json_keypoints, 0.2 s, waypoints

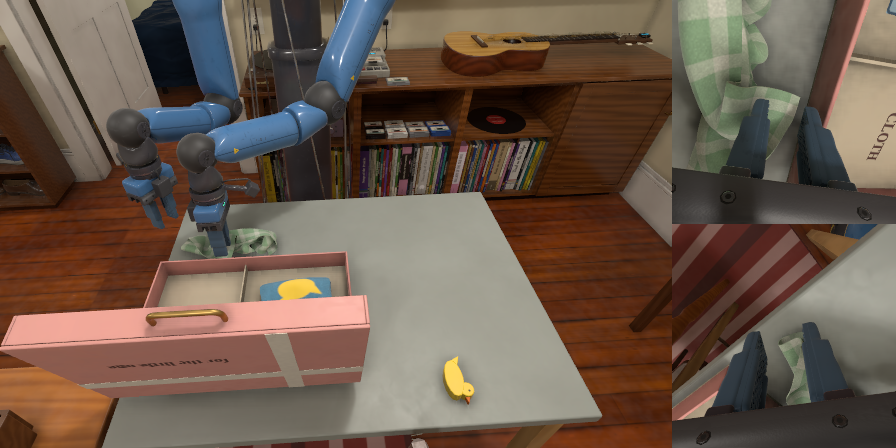R 355 -327 82, 5 0 -100, -85 52 -4, 32. L 432 -190 54, 14 0 -99, 99 -1 14, 27. Base. Camera 1044 35 662, -74 4 -68, 7 100 -2
{"right": {"points": [349.3, -327.3, 201.4, 377.1, -340.4, 82.5, 332.9, -313.6, 80.5]}, "left": {"points": [415.7, -190.7, 172.9, 455.2, -190.4, 57.2, 409.1, -189.8, 50.8]}, "base": [0.0, 0.0, 0.000]}

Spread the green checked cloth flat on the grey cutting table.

{"right": {"points": [348.9, -327.4, 201.4, 376.9, -340.4, 82.6, 332.7, -313.5, 80.5]}, "left": {"points": [415.1, -189.9, 169.1, 454.4, -190.0, 53.4, 408.3, -189.5, 47.1]}, "base": [-0.1, 0.0, 0.000]}
